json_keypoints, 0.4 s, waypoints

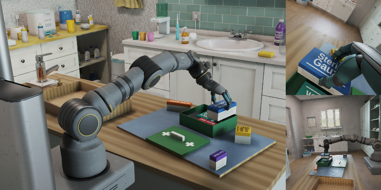R 654 -150 120, 31 -7 -95, -21 -98 0, 52, tips 13 6 105, 17 71 106, 3 71 106. Base. Camera -587 -741 657, 74 58 -34, 61 -79 -3
{"arm": {"points": [616.5, -141.8, 233.3, 661.5, -115.1, 119.4, 646.4, -185.7, 119.8], "thumb": [12.9, 5.9, 104.6], "index": [17.5, 70.7, 105.7], "middle": [3.4, 70.7, 105.5]}, "base": [0.0, 0.0, 0.000]}

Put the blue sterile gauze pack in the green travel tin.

{"arm": {"points": [616.8, -141.8, 231.4, 661.4, -123.1, 117.9, 649.1, -179.2, 118.4], "thumb": [13.0, 10.2, 104.7], "index": [17.5, 68.2, 105.7], "middle": [3.4, 68.9, 105.3]}}
